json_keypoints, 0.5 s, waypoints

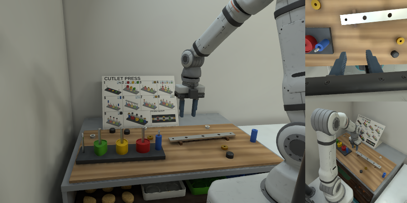R 456 147 180, 1 1 -100, -1 -100 -1, 42. Base. Camera -292 488 469, 93 -24 -29, -24 -97 3
{"arm": {"points": [455.6, 146.3, 299.7, 456.4, 178.0, 179.9, 456.1, 116.2, 179.5]}, "base": [0.0, 0.0, 0.000]}

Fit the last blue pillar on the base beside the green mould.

{"arm": {"points": [459.4, 0.2, 278.7, 480.3, 24.4, 159.0, 441.0, -23.4, 158.4]}}
